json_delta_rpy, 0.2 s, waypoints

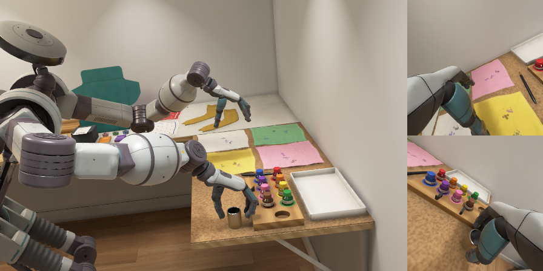R 695 -452 53, 1 0 -100, 98 -21 1, 62, tips 21 17 153, 30 99 154, 6 100 155. L 854 47 188, 0 0 -100, -100 0 0, 119, tips 22 14 152, 30 -130 154, 6 -130 154. Base. Camera 414 -1594 759, 17 92 -34, 97 -23 -13

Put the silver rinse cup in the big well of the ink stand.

{"right": {"position": {"x": 0.1, "y": -0.1, "z": -1.3}, "thumb": {"thumb_x": 0.1, "thumb_y": 2.4, "thumb_z": 0.0}, "index": {"index_x": 0.0, "index_y": -0.9, "index_z": 0.0}, "middle": {"middle_x": -0.5, "middle_y": -0.3, "middle_z": -0.1}}, "left": {"position": {"x": 0.1, "y": 0.1, "z": -0.2}}}
